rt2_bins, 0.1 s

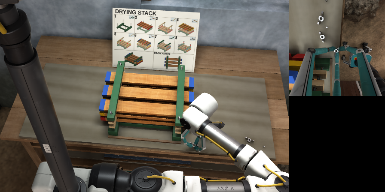R 382 -379 45, 0 0 -100, -89 46 0, 10, tips 0 -12 199, 8 5 199, -11 7 199. Base. Camera -296 -253 1302, 59 7 -81, 10 -99 -1

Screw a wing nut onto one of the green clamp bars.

0 128 131 146 128 128 128 255 128 128 128 128 128 128 128 128 128 128 128 128
